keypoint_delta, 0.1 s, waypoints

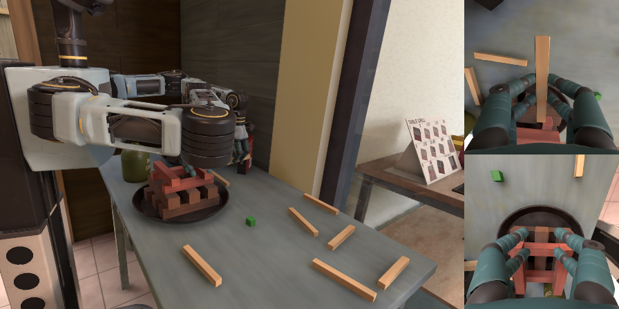R -90 297 725, 0 100 0, -80 0 -60, 37, tips 19 -27 131, 19 27 131, -19 27 131, -19 -27 131. L 28 330 930, 1 100 0, 67 -1 -74, 11, tips 19 14 130, 19 -14 131, -19 -14 131, -19 14 131. Base. Camera 1321, 2 32 95, 100 -5 0

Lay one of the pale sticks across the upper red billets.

R517535413497500494501499504t500500500i500500500m500500500r500499500 L417456475491500508506500491t500479489i500534479m500534480r500467480 B500500500
